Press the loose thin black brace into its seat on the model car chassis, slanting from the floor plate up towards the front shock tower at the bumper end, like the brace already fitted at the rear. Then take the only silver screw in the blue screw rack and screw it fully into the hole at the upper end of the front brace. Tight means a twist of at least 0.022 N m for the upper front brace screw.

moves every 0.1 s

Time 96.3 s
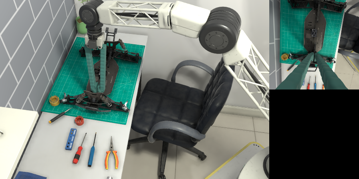C549 R453776489498599484598500483000e573656458

R500500501501460507500
R500499500501460507500
R500500500501460507500
R501500500502460507500
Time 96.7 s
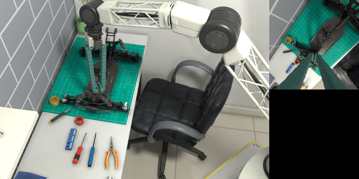C549 R452776489497599484591509541000e573656458

R501500500502459507500
R500500500501467505500
R500503501500483502500
R500504500500503499500
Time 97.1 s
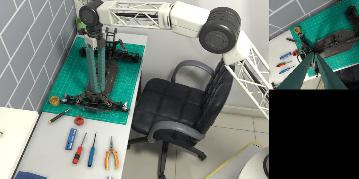C549 R453777489498599484563514576000e573656458

R500502500499523497500
R500502500499536495500
R500502500499541493500
R500502500499541493500
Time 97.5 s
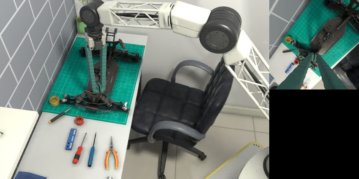C549 R453777489497599484590509542000e573656458

R500502500499541493500
R500502500499542493500
R500502500499542493500
R500502500499542493500
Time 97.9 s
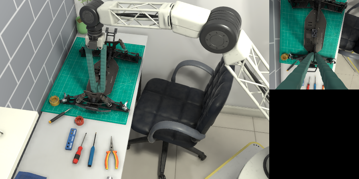C549 R453777489497599484599500484000e573656458

R500502500499542493500
R500502500499541493500
R500502500499541493500
R500502500499542493500
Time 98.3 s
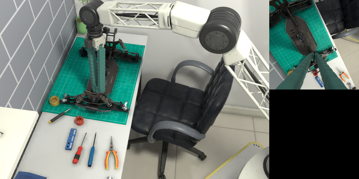C549 R453777489498599484566490426000e573656458

R499502500499542494500
R499502500499542494500
R499502500498541493500
R500502500498541493500
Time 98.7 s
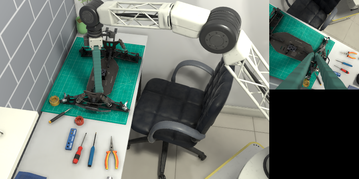C549 R453777489498599484512484402000e573656458

R500502500499542493500
R500502500500542494500
R500502500499541493500
R500502501498541493500
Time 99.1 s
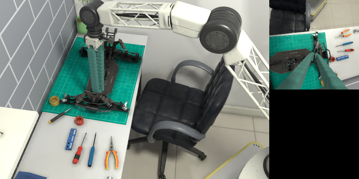C549 R453777489498599484453485413000e573656458

R500502501498542493500
R500502500499542494500
R500502500500542493500
R500502500500542493500
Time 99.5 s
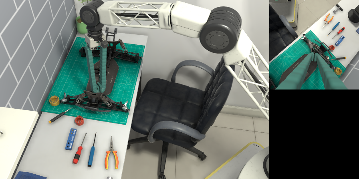C549 R453777489497599484414489450000e573656458

R500502500499541493500
R500502500499541493500
R500502501499542493500
R500502501499542494500
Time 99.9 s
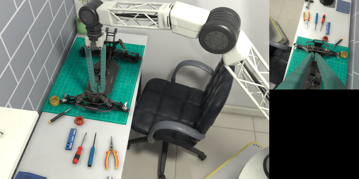C549 R453777489498599484401500515000e573656458

R500502501499541494500
R500502500499541493500
R500502500499542493500
R500502500499542494500
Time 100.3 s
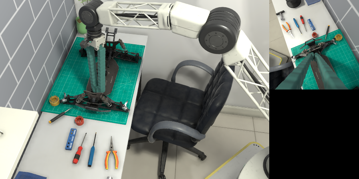C549 R453777489498599484422508562000e573657458

R500502500499541494500
R500502500499541493500
R500502500499542493500
R500502500499542494500
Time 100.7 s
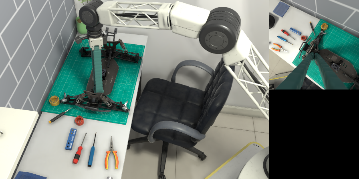C549 R453777489498599484472515595000e573656458

R500502500499541494500
R500502501499531495500
R500502501499515497500
hold
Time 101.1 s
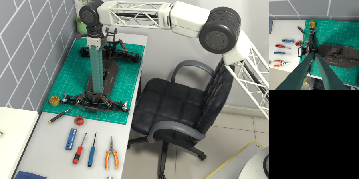C549 R453777489498599483515517597000e573656458

hold
R500500500
R500498500501498501500
R500497500501484503500
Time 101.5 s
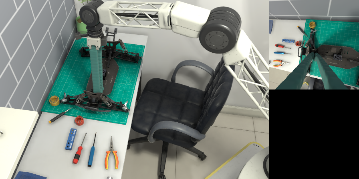C549 R453777489497599484514516598000e573656458

R500498500501468505500
R499500500501461506500
R500500500501460507500
R501499500501460507500
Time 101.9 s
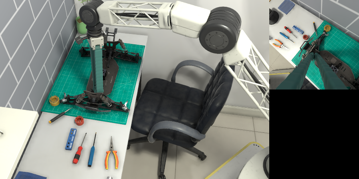C549 R453777489497599484455513588000e573656458

R501499500501460507500
R500500500501459506500
R500500501501459506500
R500500500501460506500
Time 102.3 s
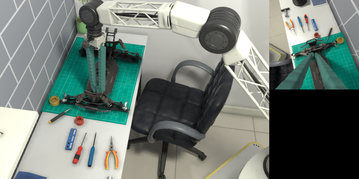C549 R453777489498599484416507553000e573656458

R500499500501460507500
R500500500501460507500
R500500500501460507500
R500500500501459506500
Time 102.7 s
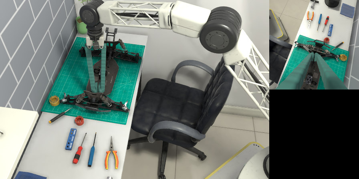C549 R453777489497599484400497497000e574656458

R500500500501459506500
R500500500501460507500
R501499500501460507500
R501499500501460507500
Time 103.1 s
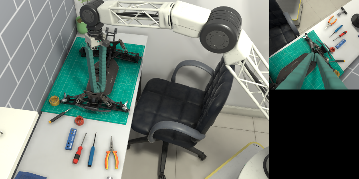C549 R453777489497599484425487435000e574656458

R500501500501460506500
R500499501502459506500
R500500500502459507500
R501499500501460507500
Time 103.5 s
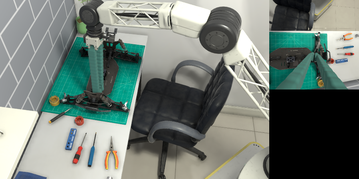C549 R453777489497599484477484404000e573656458

R500500500501460506500
R500500500501460506500
R500500500501459507500
R501499501501459507500
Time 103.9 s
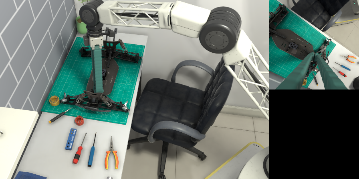C549 R453777489497599484537486408000e573656458

R500500500501460507500
R500500500501460506500
R500500500501460506500
R500500500501460507500
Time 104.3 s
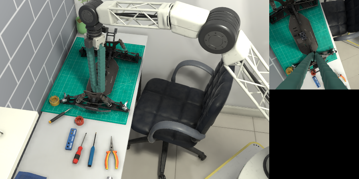C549 R452777489498599484583493445000e573657458

R501499500501460507500
R501499500502459507500
R500500500501459507500
R500499500501460507500
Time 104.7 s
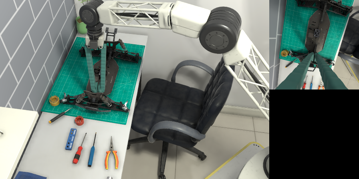C549 R453776490497599484600503502000e573656458

R500500501501460507500
R500500499501460507500
R500500500501460506500
R500500500501459506500
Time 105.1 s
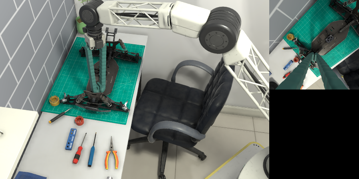C549 R452777489498599484581511558000e573656458

R500500500501464506500
R501502500501480504500
R501504500500499501500
R500503500499519497500
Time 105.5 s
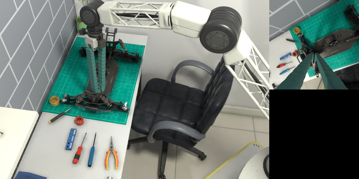C549 R453777489497599484567514573000e574656458

R500502500499534494500
R500502500499540493500
R500502500499542493500
R500502501499542493500
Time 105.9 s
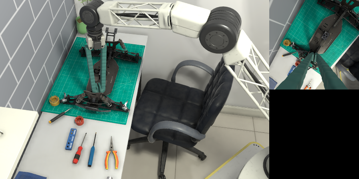C549 R453777489497599484597507524000e573656458

R500502501499541493500
R500502500499541493500
R500502500499542493500
R500502500499542493500
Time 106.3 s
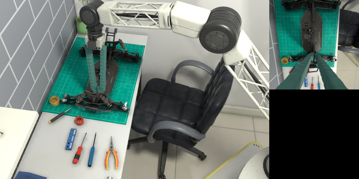C549 R453777489497599484593497465000e573656458

R500502500499542493500
R500502500499541493500
R500502501499541493500
R500502501498542493500
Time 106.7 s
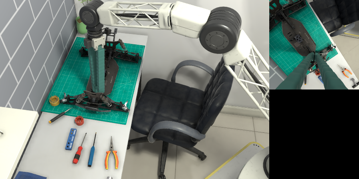C549 R453777489498599484557488419000e573656458

R500502501498542493500
R500502500499542493500
R500502500500542493500
R500502500499541493500
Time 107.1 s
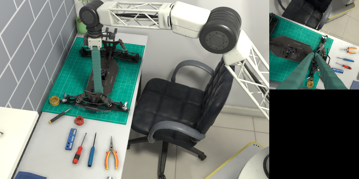C549 R453777489498599485499485401000e573656458

R500502500498541494500
R500502501498542493500
R500502501499542493500
R500502501499541493500
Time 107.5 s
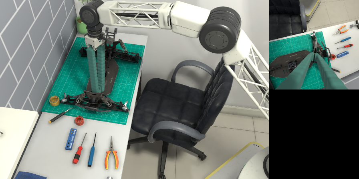C549 R453777489497599484442485420000e573656458

R500502500500541493500
R500502500499542493500
R501502500499542493500
R500502500499541493500
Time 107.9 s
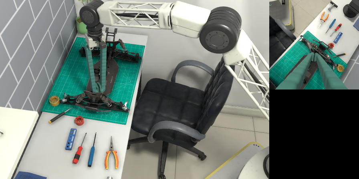C549 R453777489497599484406492467000e573656458

R501502500499541493500
R500502500498542493500
R500502500498542494500
R500502500499541494500
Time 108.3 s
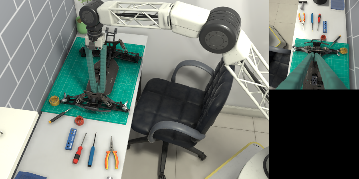C549 R453777489497599484404502526000e573656458

R500501500499541493500
R500502500499542493500
R500502500499542493500
R500502500499542493500
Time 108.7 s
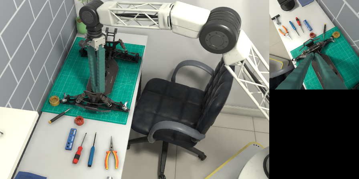C549 R453777489498599484430510571000e573656458

R500502501499541493500
R501502501499541494500
R501502500499542494500
R500502500499542494500
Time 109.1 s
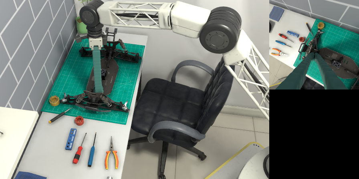C549 R453777489497599484492516598000e573656458

R500502500499534494500
R500502500499518497500
hold
hold
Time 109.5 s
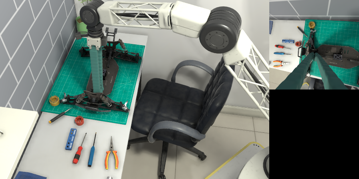C549 R453777489497599484515517597000e573656458

R500500500
R500498500501498500500
R500497500501484502500
R500498500501468505500
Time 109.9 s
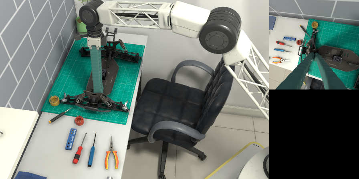C549 R453777489498599484499516599000e573656458

R500500501501461507500
R500500500501460507500
R500499500501460506500
R500500500501460506500
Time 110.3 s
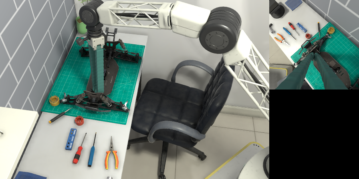C549 R452777489498599484442511581000e573656458

R500500500501459507500
R501499500501459507500
R501499500501460506500
R500500500501460506500
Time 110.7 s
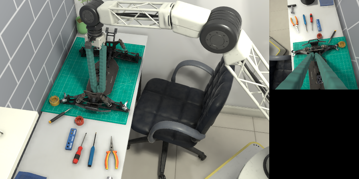C549 R453777489497599484406503534000e574656458

R500500500501460506500
R500500500501459507500
R500500500501459507500
R500500501501460506500
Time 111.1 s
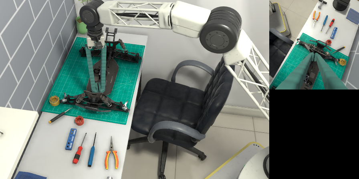C549 R453777489497599484404493474000e574656458

R500500500501460506500
R500500500501460506500
R501499500501460507500
R501500500501459507500
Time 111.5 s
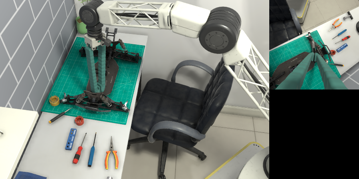C549 R452777489497599484430487430000e573656458

R501499500501459507500
R500500500501460506500
R500500500501460506500
R500500500501460507500
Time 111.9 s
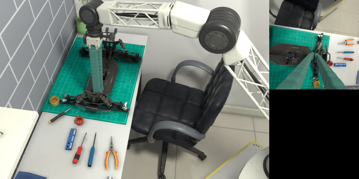C549 R453777489498599484492483402000e573656458

R500499500501460507500
R500499501502459507500
R500501500502459506500
R501499500501460506500
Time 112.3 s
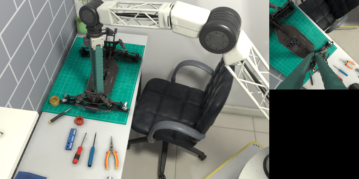C549 R453777489498599484550487414000e573656458

R500500500501460507500
R500500500501460507500
R500499500501460507500
R500500500501459506500
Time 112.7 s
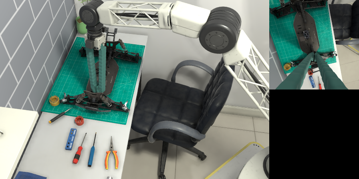C549 R452777489497599484587494451000e573656458

R501499500501459507500
R500500500501460507500
R501499501501460507500
R500500500501460506500
